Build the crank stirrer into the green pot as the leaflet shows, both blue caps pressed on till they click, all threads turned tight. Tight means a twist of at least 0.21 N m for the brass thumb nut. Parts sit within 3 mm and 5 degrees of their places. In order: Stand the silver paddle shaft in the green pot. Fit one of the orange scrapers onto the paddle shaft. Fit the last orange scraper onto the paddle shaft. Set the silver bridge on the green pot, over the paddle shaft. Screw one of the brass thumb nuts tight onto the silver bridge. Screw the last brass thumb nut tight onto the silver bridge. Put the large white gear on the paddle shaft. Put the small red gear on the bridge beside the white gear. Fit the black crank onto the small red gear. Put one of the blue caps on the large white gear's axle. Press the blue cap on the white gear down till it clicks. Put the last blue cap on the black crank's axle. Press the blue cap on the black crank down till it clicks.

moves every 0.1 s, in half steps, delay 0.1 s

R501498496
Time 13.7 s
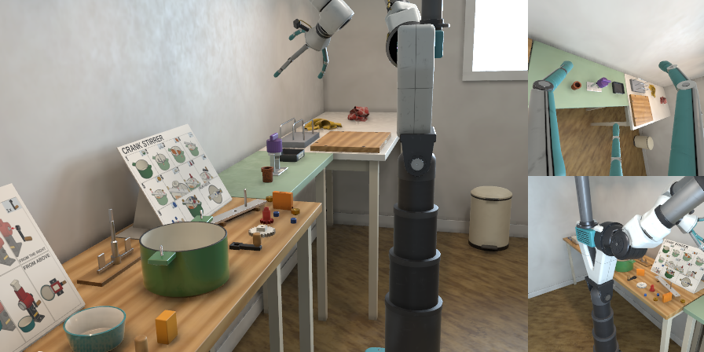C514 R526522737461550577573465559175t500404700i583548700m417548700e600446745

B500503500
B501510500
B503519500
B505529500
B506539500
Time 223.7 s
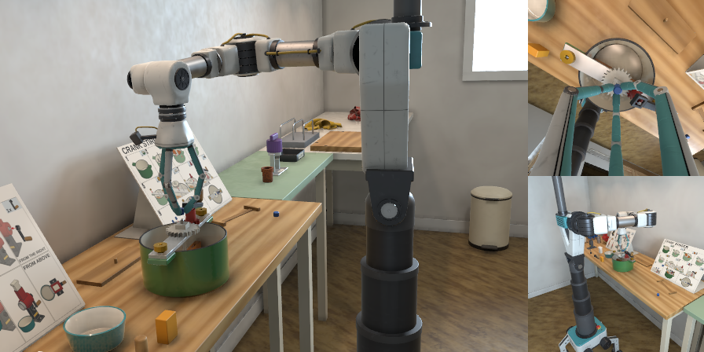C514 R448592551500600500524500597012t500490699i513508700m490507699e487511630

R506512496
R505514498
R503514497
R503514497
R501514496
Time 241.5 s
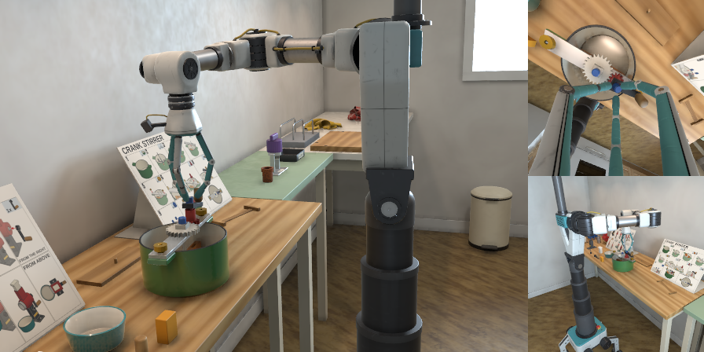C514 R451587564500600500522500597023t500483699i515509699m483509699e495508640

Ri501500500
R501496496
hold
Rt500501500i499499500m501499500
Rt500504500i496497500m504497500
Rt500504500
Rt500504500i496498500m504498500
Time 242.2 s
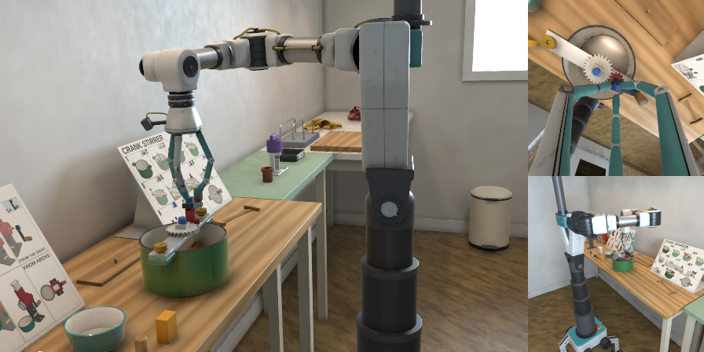C514 R451586564500600500522500597018t500484699i513507699m487508699e495507640

Rt500504500i496498500m504498500
Rt500504500i496498500m504498500
Rt500504500i496498500m504498500
Rt500504500i496498500m504498500
Rt500504500i496498500m504498500
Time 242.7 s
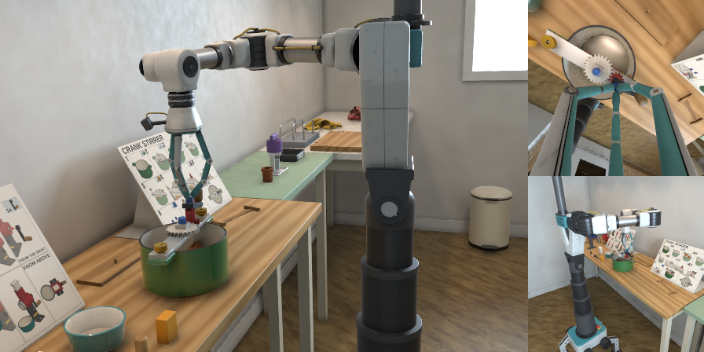C514 R451586564500600500522500597005t500491699i507504699m492505699e495507640

Rt500504500i496498500m504498500
Rt500505500i496498500m504498500
Rt500506498i492495497m507495497
Rt500505498m507496497
R501502498t500505498m507495497
R501506498
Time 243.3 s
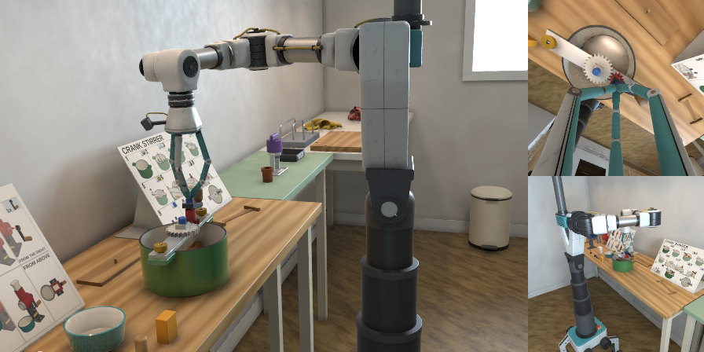C514 R451586564500600500522500597000t500494700i505503700m495503700e495507640

R503508499
R503510499
R503512497
R501516496
R501520496
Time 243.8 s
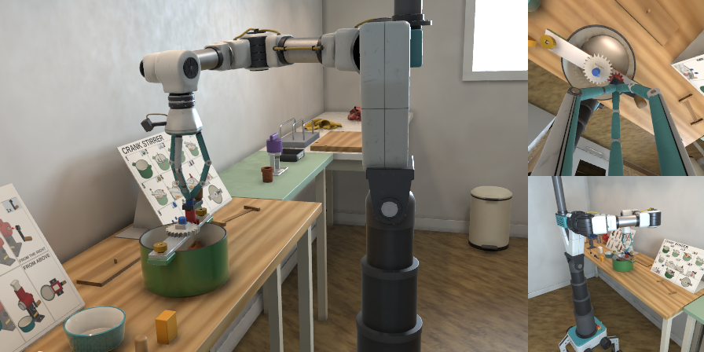C514 R451587564500600500522500597000t500494700i505502700m495502700e495508640

R501522498
Rt500508497i489494496m510494496
R501522498
hold
hold
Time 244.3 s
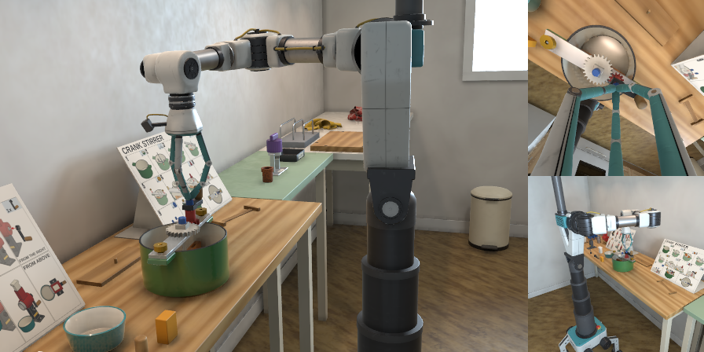C514 R451587564500600500522500597000t500495699i504503699m495503699e495508640

R503514499
R503506499t500503498i494496498m506497498
R503500499t500491500i506503500m494503500
R503494499t500482501i516509501m485509501
R504490499t500482501i517510501m483510501
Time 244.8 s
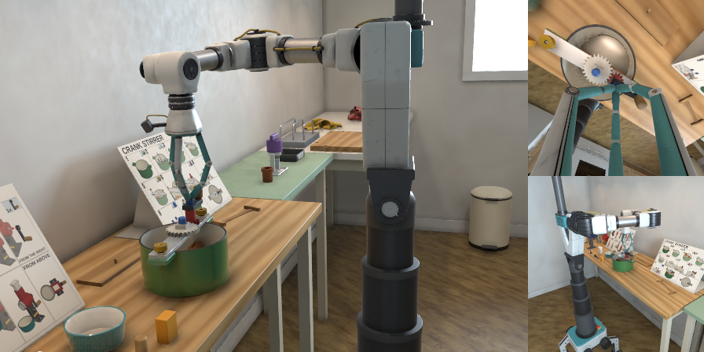C514 R451587564500600500522500598003t500489699i506503698m494503698e495508640

R504490501i514508501m487508501
R504492506i505503500m495503500
R505498508i501501500m499501500
R504506506
R503514503
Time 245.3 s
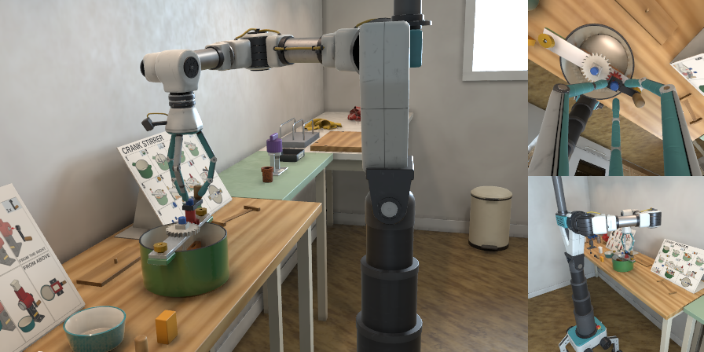C514 R452586565500600500522500597039t500474700i522513699m478513699e496508641

R503522499
R501524498
R501522498
R501516498
R503510499
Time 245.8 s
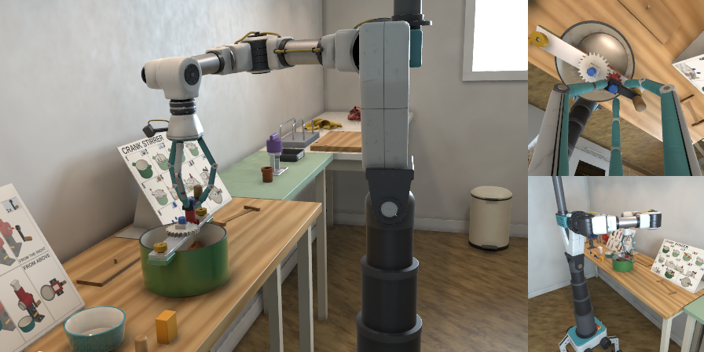C514 R452591566500600500522500597039t500474700i522513699m478513699e496510642

hold
R504502501
hold
hold
R502498501t500501499
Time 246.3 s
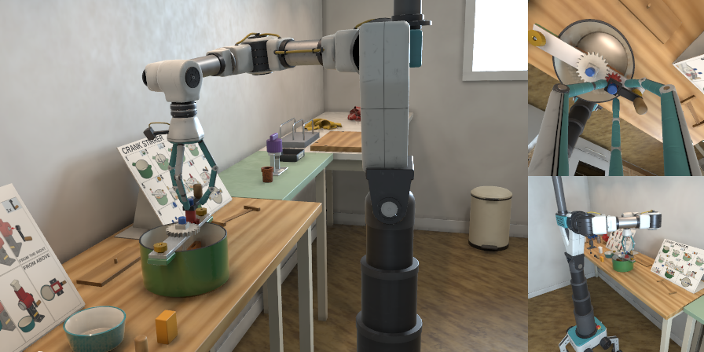C514 R452592566500600500522500597039t500474700i522513699m478513699e497511642

hold
Rt500502499
hold
Rt500503500
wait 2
Rt500503500
Rt500504500
Rt500500499i503502500m497501500
R501496498t500493499i508504500m492504500
R503494499t500486499i512507500m488507500
R501488496t500481500i514508500m486508500
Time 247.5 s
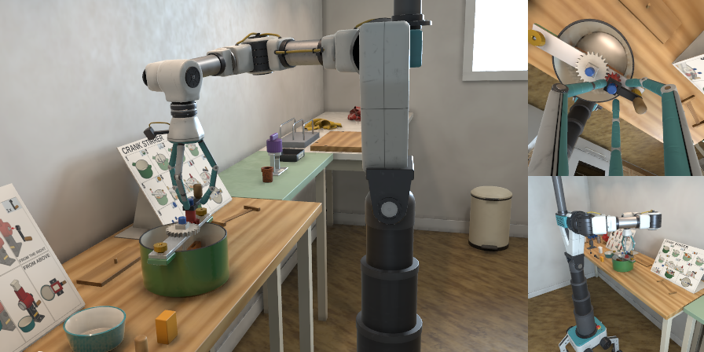C514 R452592567500600500522500597046t500471699i526515699m474514699e497511642

R501480496t500487500i510506500m490506500
R501466496t500494500
R503450497
R507428505501500504500m499501500
R515414516501500509500
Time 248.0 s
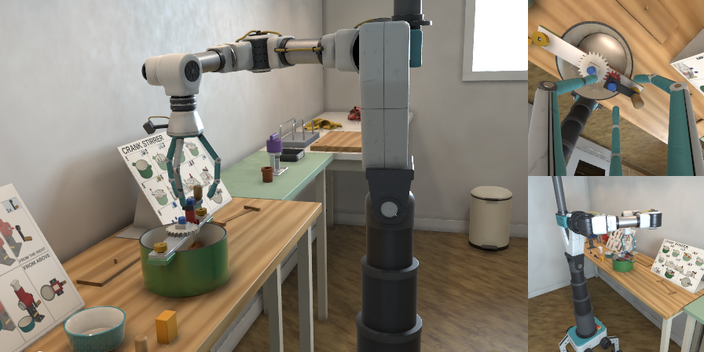C514 R452587566500600500522500597079t500453699i539523699m461523699e497509642

R529416536503500522500e555448552
R545432557503500533500e585456576
R556450574505500540500
R562462580505500544500
R558470579506500543500
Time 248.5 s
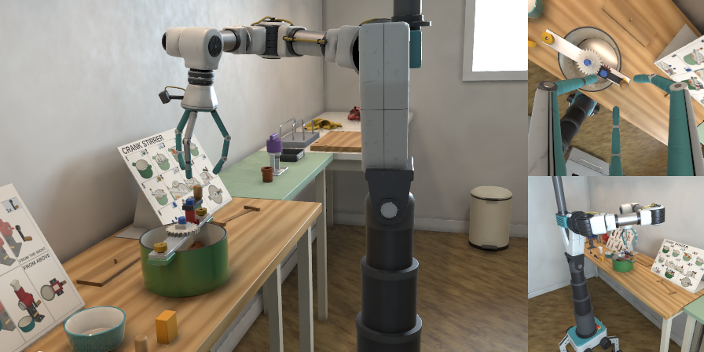C514 R456573575485599502522502597080t500453699i540523699m460523699e508500652

R551476570505500538500
R540480553504500531500
R529486536503500522500
R518492520
hold
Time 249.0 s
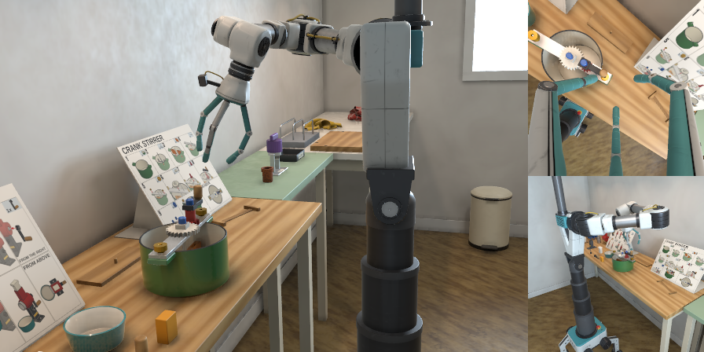C514 R464568588461592504521505598080t500453699i540523699m460523699e529500665

hold
hold
hold
hold
hold
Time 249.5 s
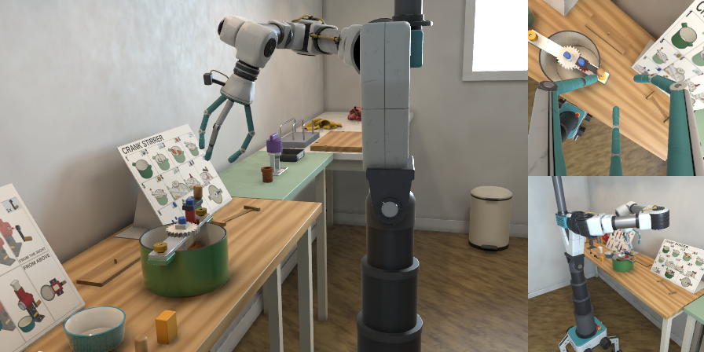C514 R465568590459591505521505598080t500453699i540523699m460523699e532500666

hold
hold
hold
hold
hold
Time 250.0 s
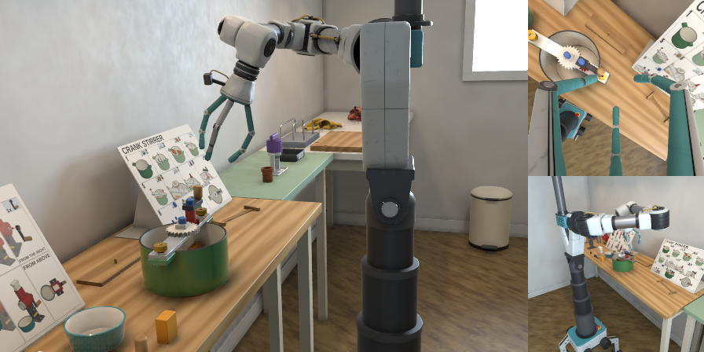C514 R465568590459591505521505598080t500453699i540523699m460523699e532500666

done
